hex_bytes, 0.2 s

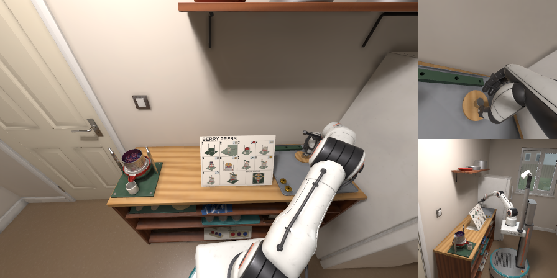R 662 697 687, 0 100 0, 47 0 88, 42, tips 22 35 177, 34 98 178, 9 98 178, -14 57 94, -30 56 85. Base. Camera 775, 0 65 76, 100 0 0

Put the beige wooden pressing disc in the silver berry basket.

80E7F5804800800800B13800800800800800800800800800800800800800800800800800800
